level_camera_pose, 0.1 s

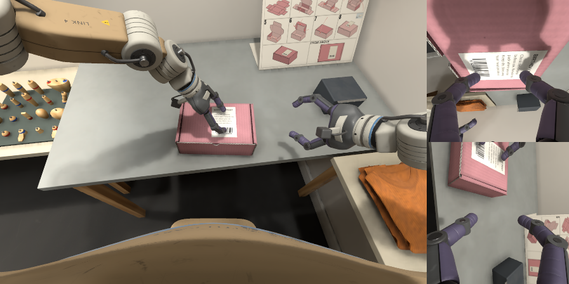R 210 394 292, -46 63 63, 1 -70 71, 60, tips 0 -38 146, 0 38 146. L 26 465 348, 53 85 1, 1 -2 100, 58, tips 0 41 147, 0 -34 148. Base. Head 0 60. Camera 564, 0 87 50, 100 0 0
R553599323454563563501430571060t500500500i500500500 L507616337553585501501498600058t500500500i500500500 B500500500 E500500

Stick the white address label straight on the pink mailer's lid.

R553598323454563563501429571060i500501500 L498609337553585500501499600075t500504499i500494499 E500499
